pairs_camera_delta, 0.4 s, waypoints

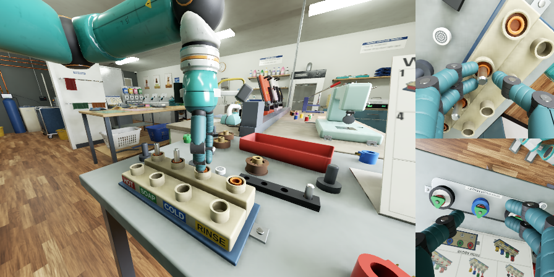R 384 -16 -143, 1 96 29, -96 -7 26, 49, tips 0 -34 146, 12 33 147, -12 33 147. L -11 38 257, 1 96 27, -6 27 -96, 16, tips 0 18 145, 12 -16 147, -12 -15 147. Base. Camera 186, 0 -96 -28

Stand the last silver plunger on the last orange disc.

R: position x=+0 y=+0 z=+0 grip=+1 thumb thumb_x=+0 thumb_y=-1 thumb_z=+0 index index_x=+0 index_y=+0 index_z=+0 middle middle_x=+0 middle_y=+0 middle_z=+0 | L: position x=+0 y=-14 z=-4 grip=+6 thumb thumb_x=+0 thumb_y=+1 thumb_z=+0 index index_x=+0 index_y=-3 index_z=+0 middle middle_x=+0 middle_y=-4 middle_z=+0 | base forward=+0 left=+0 turn_left=+0.0
